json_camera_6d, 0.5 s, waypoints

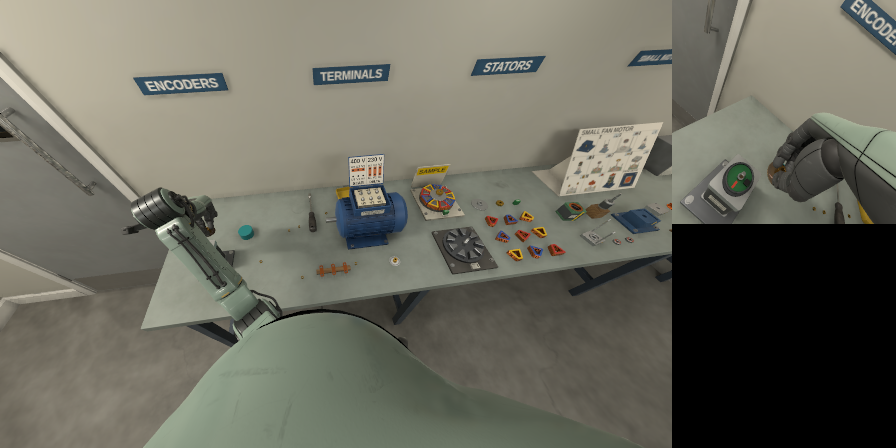R -417 16 716, 0 60 80, -26 -77 58, 4, tips 20 45 148, 31 68 150, 7 69 149, -14 51 67. Base. Camera 783, 0 -61 -79
{"arm": {"position": [-0.417, 0.016, 0.716], "rotation": [-0.967, 0.203, -0.156, -0.256, -0.772, 0.582], "gripper": 0.004, "thumb": [0.020, 0.045, 0.148], "index": [0.031, 0.068, 0.150], "middle": [0.007, 0.069, 0.149], "ring": [-0.014, 0.051, 0.067]}, "base": [0.000, 0.000, 0.000]}

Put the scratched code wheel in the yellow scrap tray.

{"arm": {"position": [-0.287, -0.073, 0.813], "rotation": [-0.984, -0.107, -0.142, 0.064, -0.958, 0.280], "gripper": 0.000, "thumb": [0.022, 0.062, 0.142], "index": [0.029, 0.060, 0.147], "middle": [0.007, 0.060, 0.145], "ring": [-0.014, 0.051, 0.067]}, "base": [0.000, 0.000, 0.000]}
